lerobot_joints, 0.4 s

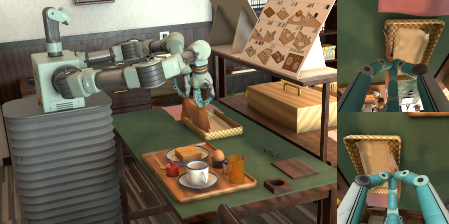R joints 104 51 -96 85 -109 103 33, 561 -316 150, 10 17 -98, -85 53 1, 0, tips 0 -9 145, 7 5 145, -4 2 144. L joints 95 -5 -79 60 -127 109 58, 567 -123 149, 9 -18 -98, 88 47 -1, 0, tips 0 8 147, 6 -5 147, -5 -2 147. Torso joints 248. Base. Camera -201 -2000 702, 32 90 -30, 93 -36 -6
{"right_j1.pos": 104.2, "right_j2.pos": 51.1, "right_j3.pos": -95.9, "right_j4.pos": 84.8, "right_j5.pos": -109.2, "right_j6.pos": 103.3, "right_j7.pos": 33.3, "right_grip.pos": 0, "right_thumb_x.pos": 0.0, "right_thumb_y.pos": -8.9, "right_thumb_z.pos": 145.2, "right_index_x.pos": 6.9, "right_index_y.pos": 4.9, "right_index_z.pos": 144.9, "right_middle_x.pos": -4.2, "right_middle_y.pos": 2.4, "right_middle_z.pos": 144.3, "left_j1.pos": 94.6, "left_j2.pos": -4.9, "left_j3.pos": -78.9, "left_j4.pos": 60.0, "left_j5.pos": -127.1, "left_j6.pos": 109.5, "left_j7.pos": 58.1, "left_grip.pos": 0, "left_thumb_x.pos": 0.0, "left_thumb_y.pos": 8.0, "left_thumb_z.pos": 147.4, "left_index_x.pos": 6.1, "left_index_y.pos": -5.5, "left_index_z.pos": 146.9, "left_middle_x.pos": -4.6, "left_middle_y.pos": -2.1, "left_middle_z.pos": 147.1, "t1.pos": 248.1, "forward.pos": 0.0, "left.pos": 0.0, "turn_left.pos": 0.0}

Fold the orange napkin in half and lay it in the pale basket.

{"right_j1.pos": 104.3, "right_j2.pos": 51.7, "right_j3.pos": -95.6, "right_j4.pos": 85.8, "right_j5.pos": -109.4, "right_j6.pos": 102.9, "right_j7.pos": 33.9, "right_grip.pos": 0, "right_thumb_x.pos": 0.0, "right_thumb_y.pos": -5.2, "right_thumb_z.pos": 143.4, "right_index_x.pos": 2.2, "right_index_y.pos": 1.6, "right_index_z.pos": 142.0, "right_middle_x.pos": -1.7, "right_middle_y.pos": 0.7, "right_middle_z.pos": 142.8, "left_j1.pos": 95.0, "left_j2.pos": -4.8, "left_j3.pos": -78.9, "left_j4.pos": 60.6, "left_j5.pos": -127.1, "left_j6.pos": 109.5, "left_j7.pos": 58.2, "left_grip.pos": 0, "left_thumb_x.pos": 0.0, "left_thumb_y.pos": 0.0, "left_thumb_z.pos": 143.4, "left_index_x.pos": -2.2, "left_index_y.pos": 1.1, "left_index_z.pos": 141.6, "left_middle_x.pos": 4.4, "left_middle_y.pos": 2.8, "left_middle_z.pos": 141.8, "t1.pos": 248.1, "forward.pos": -0.1, "left.pos": 0.1, "turn_left.pos": 0.0}
